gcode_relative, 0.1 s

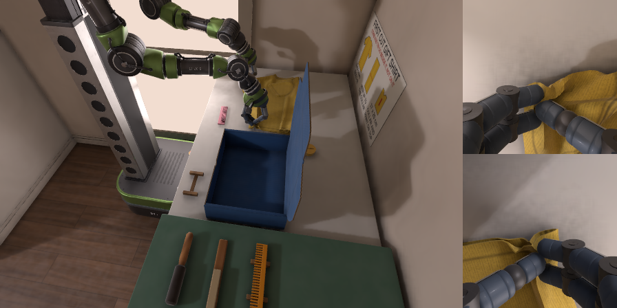R 555 -119 24, 0 0 -100, -99 11 0, 0, tips 0 -4 141, 12 7 144, -12 5 143. L 476 144 28, 0 0 -100, 98 20 0, 0, tips 0 5 141, 12 -6 144, -12 -5 143. Base. Camera 625 -883 730, -14 63 -76, 98 19 -2

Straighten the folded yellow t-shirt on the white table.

T1 G91 G1 X-6.1 Y0.0 Z0.4
T2 G91 G1 X-8.3 Y0.4 Z0.1
